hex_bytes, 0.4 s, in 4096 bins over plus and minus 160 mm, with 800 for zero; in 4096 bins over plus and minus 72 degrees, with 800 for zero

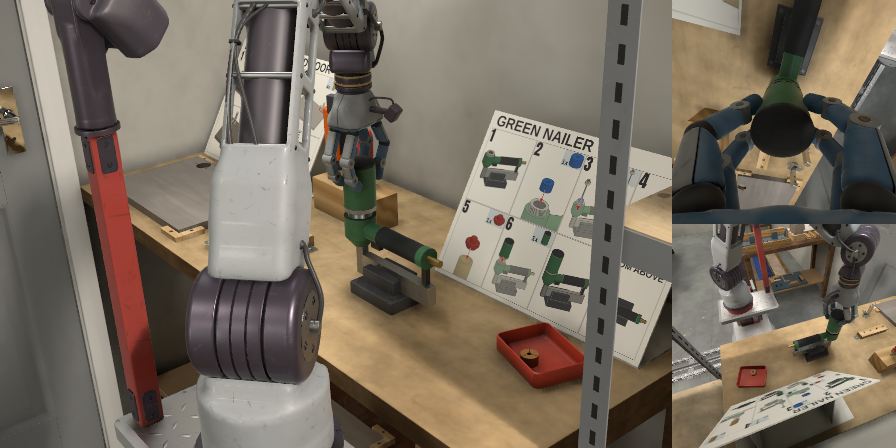R 5 546 1395, 0 100 0, -61 0 -79, 39, tips 19 -28 146, 18 27 145, -18 24 145, -18 -26 145. Camera 744, -2 41 91, 100 6 0

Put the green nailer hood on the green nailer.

7FF805842800800800CF0800800800800800800800800800800800800
